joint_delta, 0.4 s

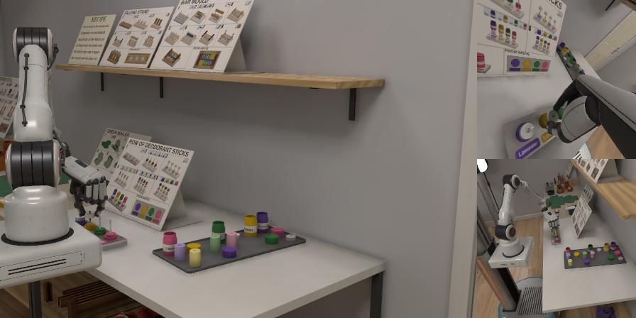R joints -70 31 107 -59 75 116, 350 410 84, 0 -1 -100, 73 -68 1, 16, tips 21 40 176, 22 92 178, 9 62 102, -14 57 90, -30 56 82. Torso joints 517. Base. Camera -337 -1416 626, 57 80 -19, 82 -58 1

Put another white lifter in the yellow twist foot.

R501524501500474527498t500501500i500499500m500500500r500500500l501500501 B500500500
